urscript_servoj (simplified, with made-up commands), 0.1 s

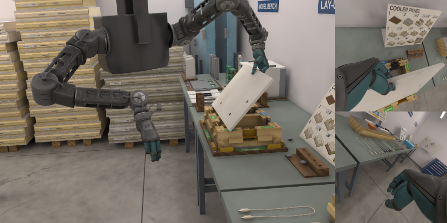R joints 54 50 -84 117 21 -75 86, 485 -168 124, 0 0 -100, 99 -16 0, 20, tips 15 29 124, 23 65 126, 6 64 125, -10 40 66. L joints 122 8 110 119 -99 -83 -34, 310 497 323, 21 -83 -51, -35 -55 76, 0, tips 14 -40 124, 20 -50 125, 6 -51 124, -13 -51 122. Torso joints 474. Base. Camera 1534 -658 657, -84 45 -30, 49 87 -6
right: servoj([0.9354, 0.8708, -1.4747, 2.0414, 0.3734, -1.3154, 1.5009])
right: rq_move(202)
right: set_thumb([0.015, 0.029, 0.124])
right: set_index([0.023, 0.065, 0.126])
right: set_middle([0.006, 0.064, 0.125])
right: set_ring([-0.010, 0.040, 0.066])
left: servoj([2.1376, 0.1385, 1.9259, 2.0732, -1.7249, -1.4503, -0.5893])
left: rq_move(255)
left: set_thumb([0.014, -0.040, 0.124])
left: set_index([0.020, -0.050, 0.125])
left: set_middle([0.006, -0.051, 0.124])
left: set_ring([-0.013, -0.051, 0.122])
set_torso([0.474])
set_base([0.000, 0.000, 0.0000])

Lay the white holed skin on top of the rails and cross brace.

right: servoj([0.9348, 0.8697, -1.4753, 2.0393, 0.3727, -1.3147, 1.5009])
right: set_middle([0.006, 0.065, 0.125])
left: servoj([2.0322, 0.2427, 1.9707, 1.8936, -1.7379, -1.4948, -0.4612])
left: set_thumb([0.020, -0.080, 0.099])
left: set_index([0.019, -0.026, 0.112])
left: set_middle([0.005, -0.041, 0.119])
left: set_ring([-0.012, -0.045, 0.119])
set_base([0.000, 0.000, -0.0003])
